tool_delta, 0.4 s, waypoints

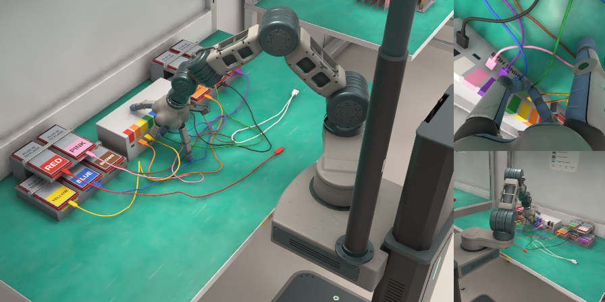R -200 1142 1441, -35 90 25, -57 0 -82, 0, tips 0 -10 156, 113 0 147, 0 10 156, -111 0 148. Base. Camera 1201, 0 64 77, 100 0 0

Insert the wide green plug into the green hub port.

R496499486500499500519t500490503i511500491m500509502r487500490 B500500500
